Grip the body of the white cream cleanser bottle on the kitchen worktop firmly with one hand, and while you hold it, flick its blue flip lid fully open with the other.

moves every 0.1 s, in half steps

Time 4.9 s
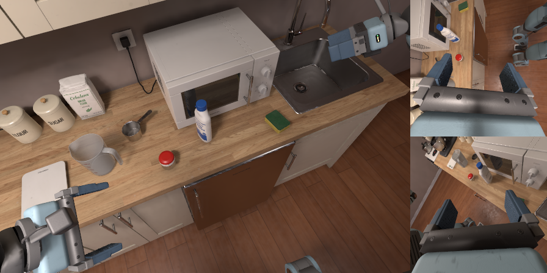C556 R578603384414550515535534588094e673654338 L455604278560564548525542413094e410651193

hold
Re520484501
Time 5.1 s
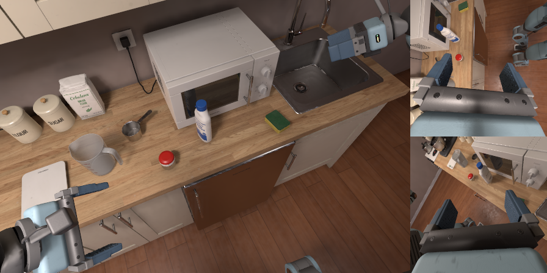C556 R578603384414550515535534588094e673654338 L455604278560564548525542413094e410651193

R500500500e548460500
Re560444499
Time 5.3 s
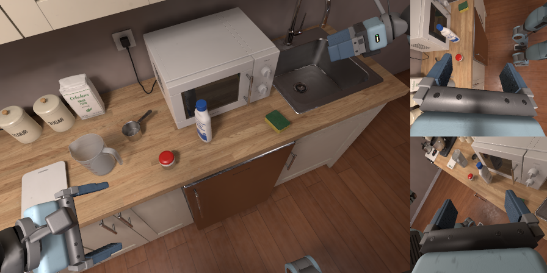C556 R578603384415550515535534587094e678650338 L455604278560564548525542413094e410651193

Re560440497
Re556438496
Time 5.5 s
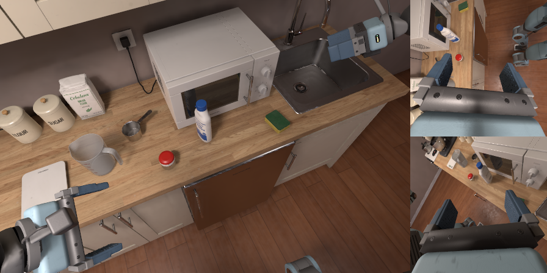C556 R578603384415550515535534587094e684643337 L455604278560564548525542413094e410651193

Re548438496
Re544440494
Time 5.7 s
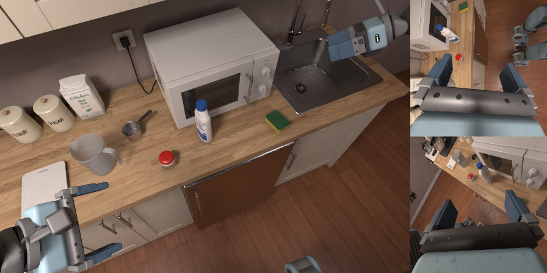C556 R578603384415550515535534587094e690636337 L455604278560564548525542413094e410651193

Re540440494
Re534442494
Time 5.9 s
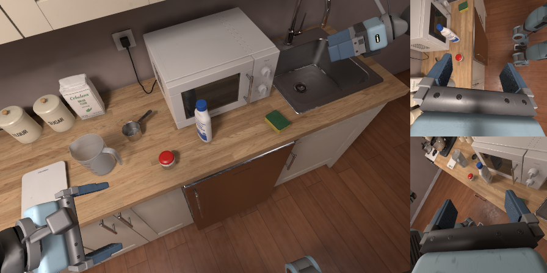C556 R578603384415550515535534587094e694629336 L455604278560564548525542413094e410651193

Re528442495
Re526446493
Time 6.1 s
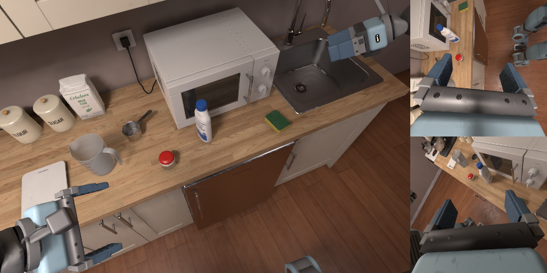C556 R578603384415550515535534587094e698623336 L455604278560564548525542413094e410651193

Re522450493
Re520452493
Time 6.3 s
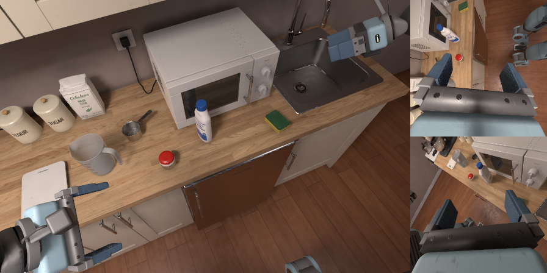C556 R578603384414550515535534587094e700617335 L455604278560564548525542413094e410651193

Re518454493
Re514456493
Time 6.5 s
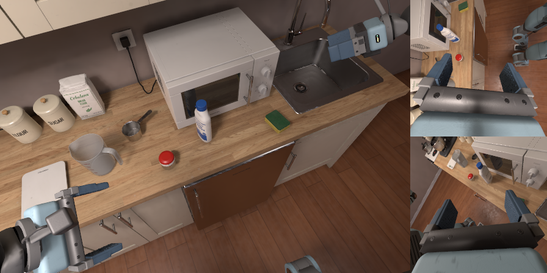C556 R578603384414550515535534587094e702612334 L455604278560564548525542413094e410651194

Re512456493
Re512458493
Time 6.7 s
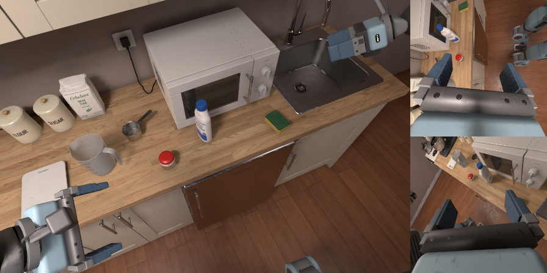C556 R578603384414550515535534587094e703607333 L455604278560564548525542413094e410650193

Re508460494 Le500502504
Re506462494
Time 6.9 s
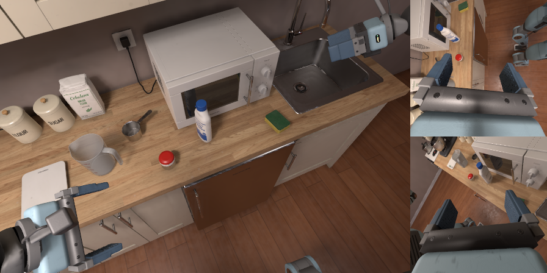C556 R578603384414550515535534587094e704603333 L455604278560564548525542413094e410651194

Re504458494
Re504460494
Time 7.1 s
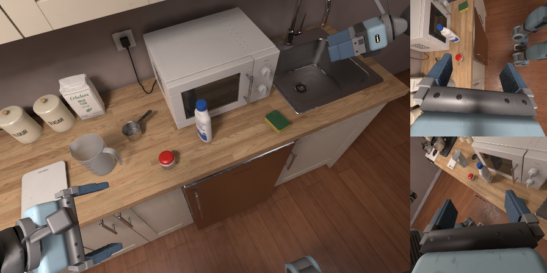C556 R578603384414550515535534588094e705598332 L455604278560564548525542413094e410651194

Re502462494
Re502462494
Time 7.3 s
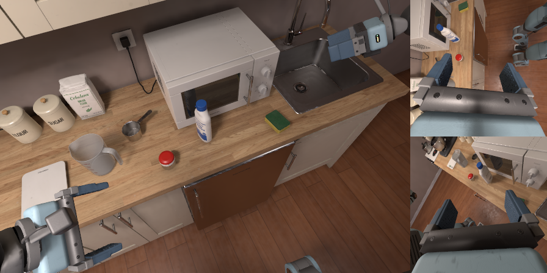C556 R578603384414550515535534587094e705594331 L455604278560564548525542413094e410651194

Re500462494
Re500464494
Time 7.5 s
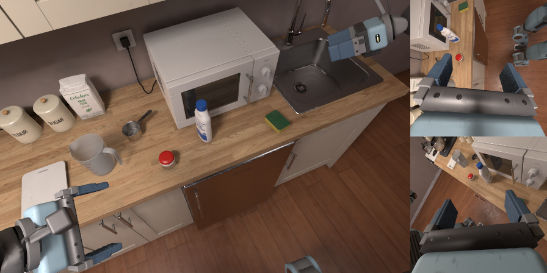C556 R578603384414549515535534587094e706590330 L455604278560564548525542413094e410651194

Re500460492
Re498458492
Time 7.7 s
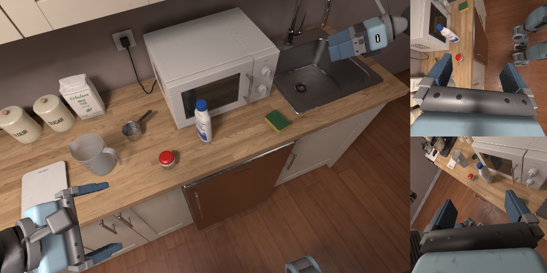C556 R578603384414549515535534587094e705585329 L455604278560564548525542413094e410651194

Re498462492
Re496462492
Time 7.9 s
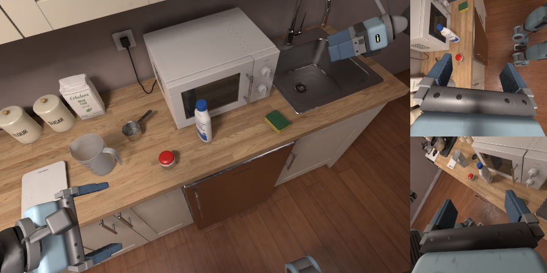C556 R578603384414550515535534588094e705581329 L455604278560564548525542413094e410651194

Re496462492
Re492458492
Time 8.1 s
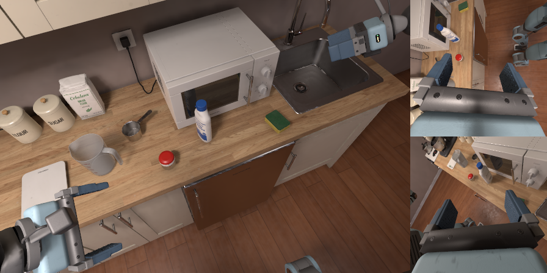C556 R578603384414549515535534587094e705577328 L455604278560564548525542413094e410651194

Re492456490
R496504500502502500500e490466494 L500502504500500500460
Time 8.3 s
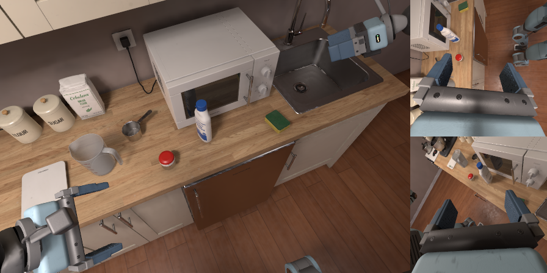C556 R578603384414549515535534587094e704572327 L455604278560564548525542413094e410651194

R482516499504504502500e486482505 L505506518498498498460
R464534498508508504500e475484515 L511512534496496494460
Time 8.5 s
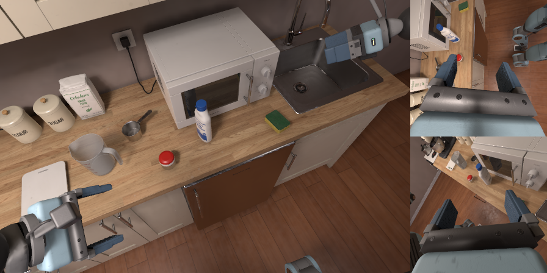C556 R575605384414548518537532587094e702570327 L456605280560564548527540412067e410651195

R446552498512514503500 L516516553496496492460
R440554499514514505500 L517518557496496492460
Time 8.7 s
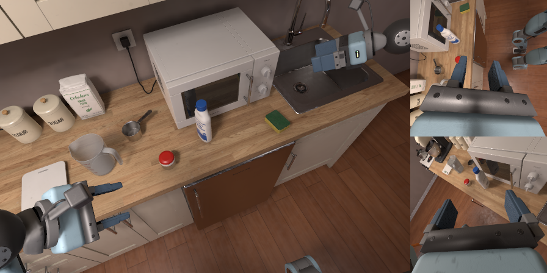C556 R569611383415546525541528587094e697566330 L458607287561563547529538412033e410651199

R452540496510510506500 L512516546496496494460
R470526495506508504500 L509510532498498494478
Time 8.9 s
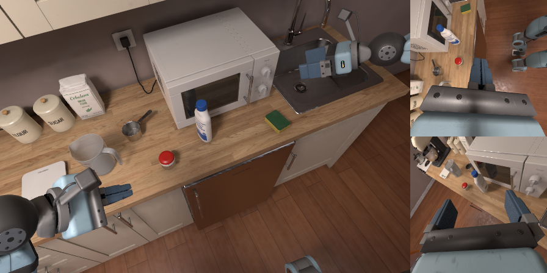C556 R564615383415543530543526586094e690560332 L459608292562562547531535412000e410652203

R478520495506508502500 L511508526498498496500
R476522497506508502500e454470512 L511508526498496496500
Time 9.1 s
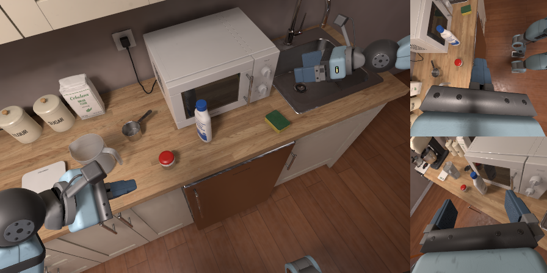C556 R561617383415542533546524586094e684554332 L461609294563562547532534412000e411652205

R472526499506506502500e461492518 L507510528498496496500
R458542502510510504500e439492529 L512514546496496494500
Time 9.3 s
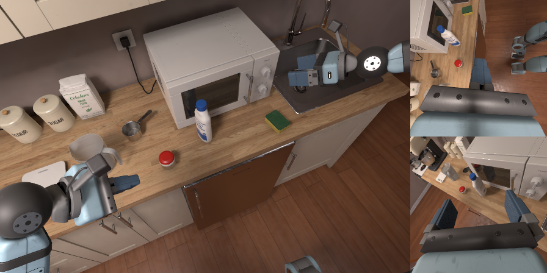C556 R558621383416540537548522585094e680553334 L461610298563561547534533412000e412653208

R440556499514516505500e408494540 L521520565494496490500
R430566495516518507500 L523526577493494488500
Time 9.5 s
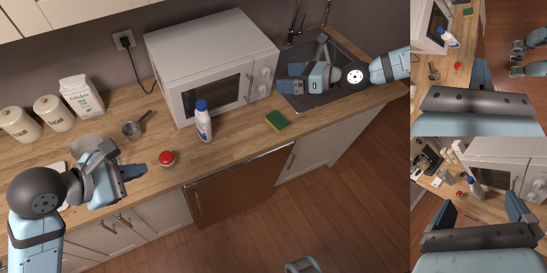C556 R551628382418535545553518583094e670552339 L464613306565560547537529412000e413654214

R426568495518520507500 L522528579493494488500
R426566495518520507500 L524526579491494488500
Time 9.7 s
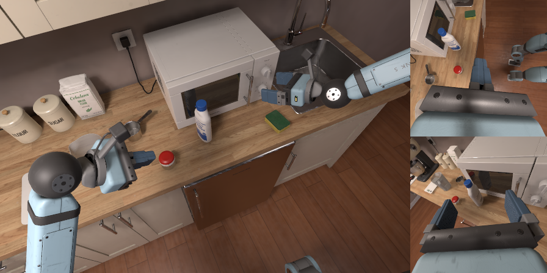C556 R542635382421530553559514580094e656554344 L467616315567558546540524412000e416656220

R428564493518518507500e406570548 L525524577491492488500
R428564493516518507500e434608551 L525524577493492488500
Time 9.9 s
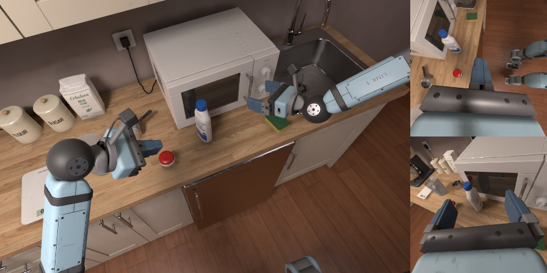C556 R534643381424524560564510576094e645561349 L469619323568557546543519412000e419658227

R432566497516518507500e442628547 L528524579494494490500
R430566495518518507500e446638538 L526524579494494490500
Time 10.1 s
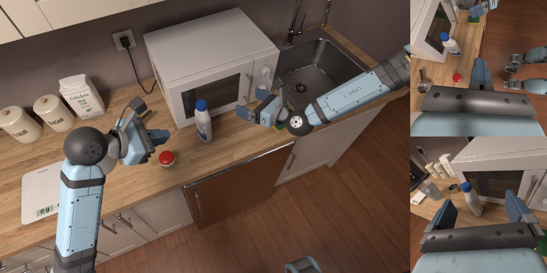C556 R526650381428518567569507572094e638575355 L473621332569556546546515412000e422659234

R428564493518520509500e447648528 L524526579493492488500
R428564493518520509500e431632513 L523526577493492488500e539512556
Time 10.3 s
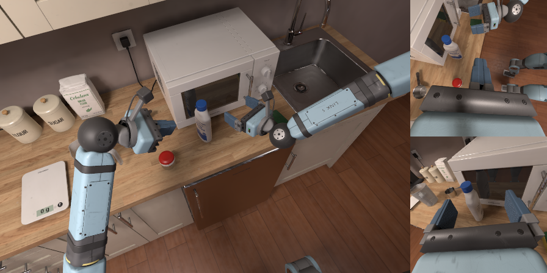C556 R518657380433511574574505567094e632591358 L475624341570554546549511413000e426660240

R430564495518518507500 L523526577491492488500
R432562495516516507500 L521524573491494488500
